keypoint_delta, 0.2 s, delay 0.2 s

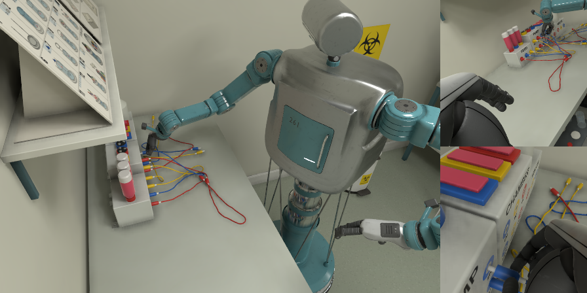R -313 883 1014, -40 84 -38, -26 29 92, 1, tips 17 35 106, 18 57 108, 7 45 62. L 374 727 497, -9 92 37, 98 15 -15, 96, tips 15 12 123, 21 -106 124, 4 -106 125. Base. Camera 978, 0 64 77, 100 0 0

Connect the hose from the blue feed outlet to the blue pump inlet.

R488499495496499502498496493t505529479i507473478m500500500 L499500500 B500500500
